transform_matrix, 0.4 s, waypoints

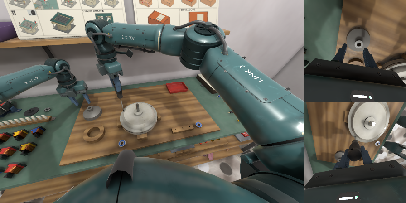R 514 59 242, 0 0 -100, -89 -45 0, 33. L 584 273 120, 1 0 -100, 9 -100 0, 50. Base. Camera 109 -18 518, 70 -16 -70, -22 -98 0
right matrix: 0.451 -0.892 0.000 0.514 -0.892 -0.451 -0.003 0.059 0.003 0.001 -1.000 0.242; gripper: 0.033
left matrix: 0.996 0.089 0.009 0.584 0.089 -0.996 -0.004 0.273 0.009 0.005 -1.000 0.120; gripper: 0.050
base: 0.000 0.000 0.000

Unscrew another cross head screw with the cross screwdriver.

right matrix: 0.987 -0.161 -0.005 0.516 -0.161 -0.987 0.000 0.060 -0.005 0.001 -1.000 0.240; gripper: 0.024
left matrix: 0.997 0.082 0.006 0.584 0.082 -0.997 -0.001 0.273 0.006 0.001 -1.000 0.119
